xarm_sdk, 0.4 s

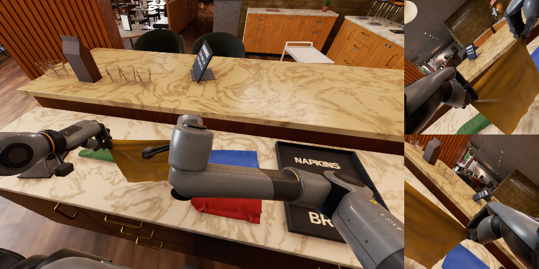R 455 129 271, 28 8 -96, 92 25 29, 0, tips 15 41 124, 24 53 125, 6 50 125, -13 48 121. L 385 364 265, 30 -1 -95, -95 8 -30, 0, tips 13 -49 122, 23 -45 123, 6 -57 127, -12 -44 119. Base. Head 12 46. Camera 129 16 644, 68 14 -72, 20 -98 0
right.set_servo_cartesian([455.4, 129.4, 270.6, 163.1, -0.1, 105.0])
right.set_gripper_position(0)
right.move_thumb(15.3, 40.8, 123.8)
right.move_index(24.0, 53.2, 125.5)
right.move_middle(5.6, 49.6, 125.2)
right.move_ring(-12.6, 47.7, 120.9)
left.set_servo_cartesian([385.0, 363.6, 265.4, -162.5, 0.6, -94.5])
left.set_gripper_position(0)
left.move_thumb(12.9, -49.2, 121.6)
left.move_index(23.3, -44.8, 122.8)
left.move_middle(5.6, -57.2, 127.5)
left.move_ring(-12.3, -43.6, 119.3)
base.move(0.0, 0.0, 0.0)
head.move(11.5, 45.8)

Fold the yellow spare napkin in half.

right.set_servo_cartesian([486.2, 133.0, 244.3, 163.1, -0.1, 104.9])
right.move_thumb(21.3, 71.0, 109.7)
right.move_index(22.0, 34.8, 117.3)
right.move_middle(5.6, 39.4, 119.8)
right.move_ring(-12.7, 47.6, 120.9)
left.set_servo_cartesian([414.4, 370.5, 239.5, -163.0, 0.7, -90.0])
left.set_gripper_position(4)
left.move_thumb(20.4, -72.3, 109.8)
left.move_index(22.5, -32.0, 116.1)
left.move_middle(5.6, -42.1, 119.8)
left.move_ring(-12.6, -43.5, 119.2)
